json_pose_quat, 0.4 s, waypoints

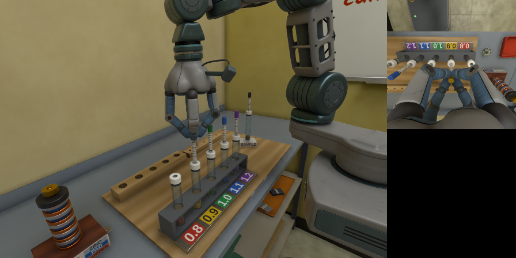R 405 245 251, 0 1 -100, 73 68 0, 7, tips 0 -14 155, 13 0 156, 0 12 155, -13 0 155. Base. Camera 131 575 424, 59 -72 -36, -78 -62 -6
{"arm": {"position": [0.405, 0.245, 0.251], "rotation": [0.001, -0.399, -0.917, -0.003], "gripper": 0.007, "thumb": [0.000, -0.014, 0.155], "index": [0.013, 0.000, 0.156], "middle": [0.000, 0.012, 0.155], "ring": [-0.013, 0.000, 0.155]}, "base": [0.000, 0.000, 0.000]}

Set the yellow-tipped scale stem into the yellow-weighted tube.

{"arm": {"position": [0.405, 0.246, 0.240], "gripper": 0.000, "thumb": [0.000, -0.006, 0.151], "index": [-0.004, 0.000, 0.146], "middle": [0.000, -0.004, 0.146], "ring": [0.003, 0.000, 0.146]}}
